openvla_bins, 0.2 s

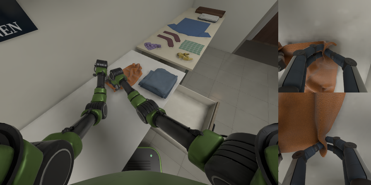R -209 -40 888, 0 57 82, 76 53 -37, 1, tips 0 -9 142, 12 10 144, -12 9 144. L -315 -120 933, 0 57 82, -59 -66 46, 0, tips 0 7 141, 12 -9 144, -12 -10 145. Base. Head 0 55. Camera 1552, 0 -57 -82

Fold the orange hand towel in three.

128 128 127 128 128 128 0 128 128 128 128 128 128 128 128 128 128 128 128 128 128 128 0 128 128 128 128 128 128 128 128 128 128 128 128 128 128
